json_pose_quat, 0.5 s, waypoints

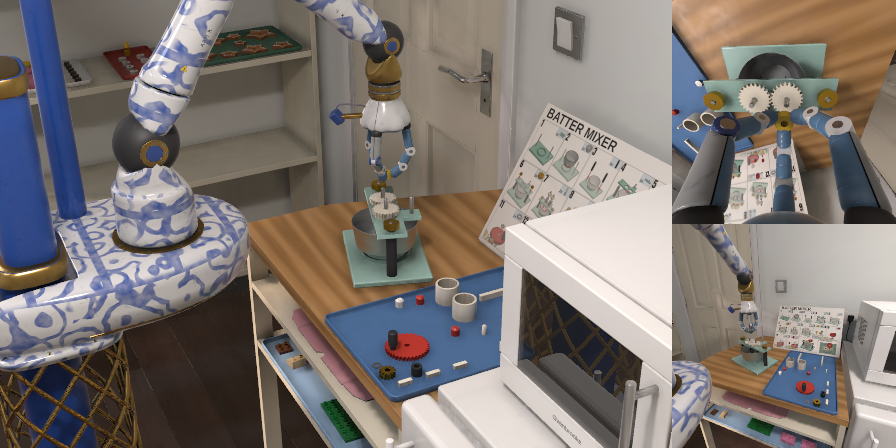R 505 -6 978, 0 -1 -100, 77 63 -1, 16, tips 0 -17 146, 15 8 146, -12 7 146. Base. Camera -266 -1564 1753, 35 82 -45, 91 -41 -4
{"arm": {"position": [0.505, -0.006, 0.978], "rotation": [0.003, 0.427, 0.904, -0.005], "gripper": 0.016, "thumb": [0.000, -0.017, 0.146], "index": [0.015, 0.008, 0.146], "middle": [-0.012, 0.007, 0.146]}, "base": [0.000, 0.000, 0.000]}

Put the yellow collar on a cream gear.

{"arm": {"position": [0.505, -0.005, 0.969], "rotation": [0.003, 0.427, 0.904, -0.003], "gripper": 0.001, "thumb": [0.000, -0.007, 0.141], "index": [0.003, 0.000, 0.139], "middle": [0.000, 0.001, 0.139]}}
